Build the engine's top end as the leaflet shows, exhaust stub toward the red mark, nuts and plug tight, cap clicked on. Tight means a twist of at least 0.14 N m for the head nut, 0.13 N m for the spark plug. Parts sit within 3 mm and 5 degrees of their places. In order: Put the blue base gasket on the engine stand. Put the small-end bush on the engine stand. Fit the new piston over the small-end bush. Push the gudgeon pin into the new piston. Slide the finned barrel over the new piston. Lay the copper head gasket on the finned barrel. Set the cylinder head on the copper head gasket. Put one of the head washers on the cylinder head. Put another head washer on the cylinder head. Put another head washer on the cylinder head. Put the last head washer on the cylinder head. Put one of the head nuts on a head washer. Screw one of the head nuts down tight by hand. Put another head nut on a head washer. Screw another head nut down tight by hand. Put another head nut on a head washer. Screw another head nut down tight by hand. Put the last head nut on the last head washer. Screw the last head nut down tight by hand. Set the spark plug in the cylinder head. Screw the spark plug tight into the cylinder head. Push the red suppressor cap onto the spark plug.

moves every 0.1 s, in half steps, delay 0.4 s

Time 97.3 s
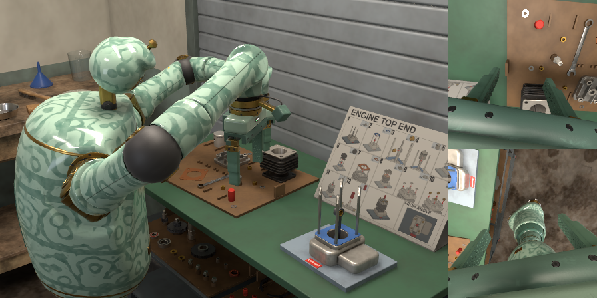C521 R507622525499600499458499409110e468586468 L519663666500600500432501574072e459615711

L460524631501392501500
L458526635501390501500
L458526635501392501500
L458526632501394501500
L458526632501394501500
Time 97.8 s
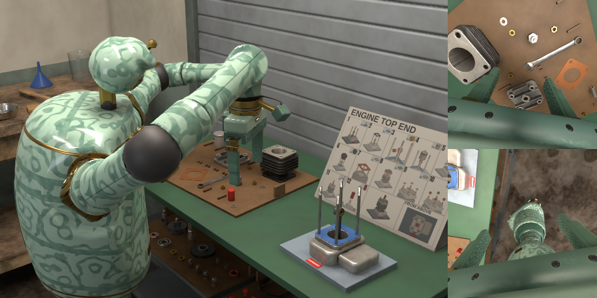C521 R507622525499600499458499409110e468586468 L508670700500600499401500487072e437624719

L458524632503392500500
L458524632503392500500
L458526632501394499500
L461526624500400500500
L470530599501420501500
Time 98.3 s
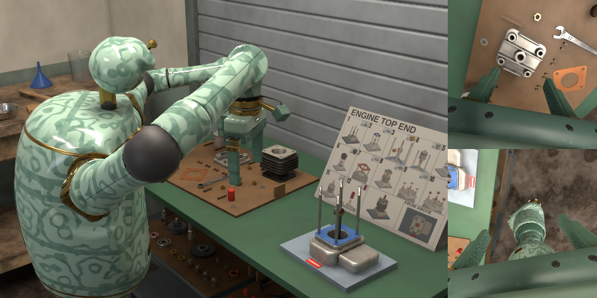C521 R507622525499600499458499409110e468586468 L497677733500600499454499411072e426628720

L482530565503448500500
L491520531503476500500
L497506511503492500500
L499500501
hold
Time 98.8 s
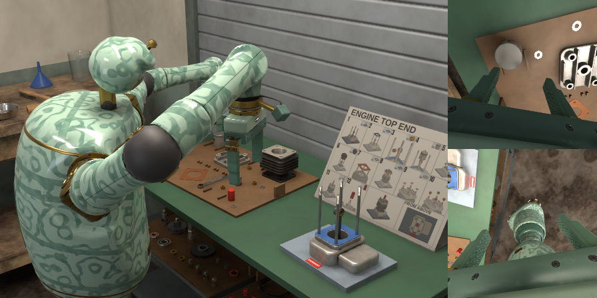C521 R507622525499600499458499409110e468586468 L487684762500600499534499406072e429628720

L501502501
L515514510501504499500
L528528515501506499500
L524542510
L510548504
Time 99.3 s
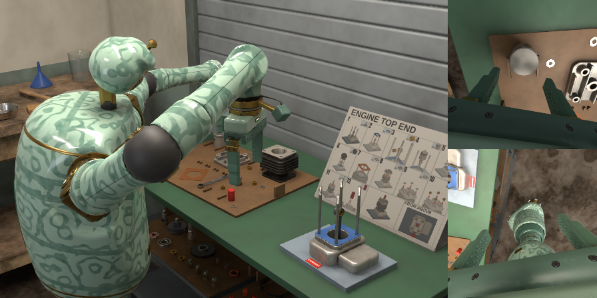C521 R507622525499600499458499409110e468586468 L486686764500600500540500409072e430628720

L500532503
L497512500
hold
hold
L500498500500500500470
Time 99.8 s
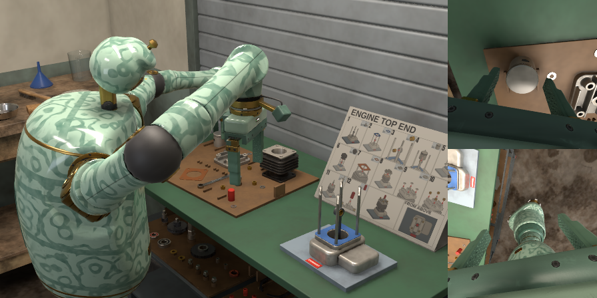C521 R508622525499600499458499409110e468586468 L490695767500600501538501407072e437628719

hold
hold
hold
hold
hold
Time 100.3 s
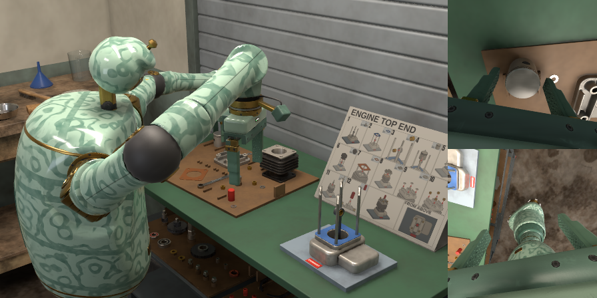C521 R507622525499600499458499409110e468586468 L490695767500600501538501407049e437628719

L501476496500502500500
L504452485500504500500
L518444447500512500500
L532450410500520500500
L543454386499526501500
L543456380497526500500
L546458378497528500500
